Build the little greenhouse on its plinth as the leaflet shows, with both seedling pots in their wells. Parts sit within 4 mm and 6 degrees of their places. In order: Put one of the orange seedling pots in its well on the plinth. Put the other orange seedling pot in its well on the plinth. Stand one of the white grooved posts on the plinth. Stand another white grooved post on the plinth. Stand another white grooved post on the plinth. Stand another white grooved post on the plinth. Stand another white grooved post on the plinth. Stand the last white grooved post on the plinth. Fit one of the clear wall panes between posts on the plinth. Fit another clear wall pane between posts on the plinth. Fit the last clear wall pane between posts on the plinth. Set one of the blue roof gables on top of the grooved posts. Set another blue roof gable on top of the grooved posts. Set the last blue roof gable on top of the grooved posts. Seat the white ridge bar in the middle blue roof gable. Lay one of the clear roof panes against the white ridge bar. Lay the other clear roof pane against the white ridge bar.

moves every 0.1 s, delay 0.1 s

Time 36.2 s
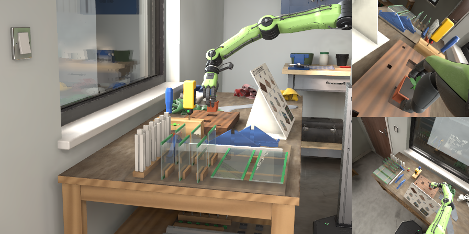C511 R544596794501600501473501404041t515518624i524574625m506574625r490543555e609512819

hold
hold
hold
hold
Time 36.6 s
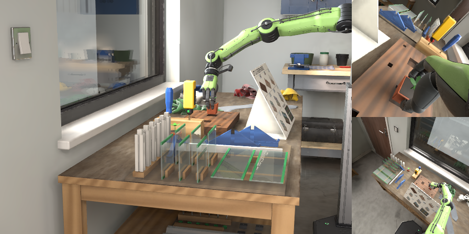C511 R544597794501600501473501404041t515518624i524574625m506574625r490543555e609513819

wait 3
R501501500
R500502500
R500502500t500509499i498495499m501496499
R500502500
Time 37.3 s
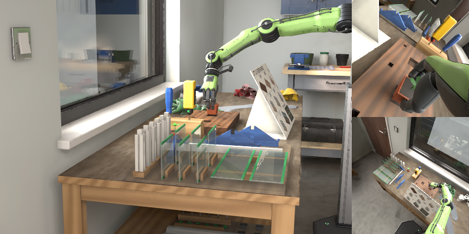C511 R544598795501600501473501404041t515518624i524574625m506574625r490543555e609514819

R500503500e500503500
R501504500e500505500
R500504500e500505500
R500504499e500505500
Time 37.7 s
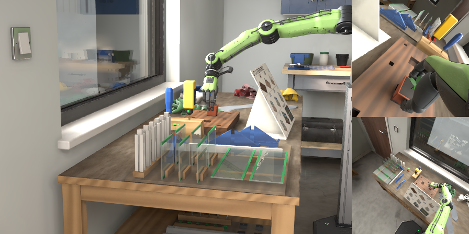C511 R544599795501600501473501404041t515517624i523574625m507574625r490543555e609516819

R500505499e500505500
R500504500e500505500
R500504500e500505500
R501504500e500504500
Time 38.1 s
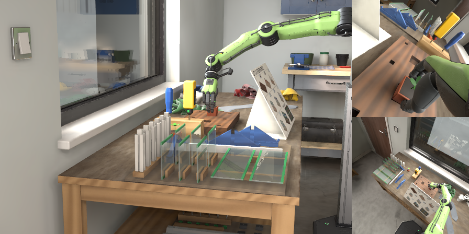C511 R544601794501600501473501404041t515517624i523574625m507574625r490543555e609518819

R501504500e500504500
R501503500e500504500
R500502500e500503500
R500502500
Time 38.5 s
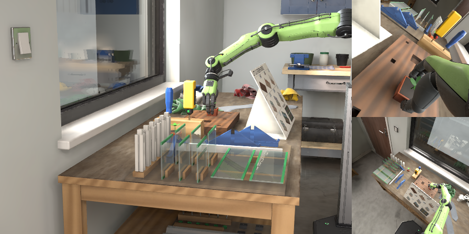C511 R544603794501600501473501404041t515517624i523574625m507574625r490543555e609519819

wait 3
Rt500506500i500497500m500498500
Rt500501500i500499500m500499500
Rt500499500i500501500m500501500
Rt500498500i500502500m500503500
Rt500497500i500504500m500504500
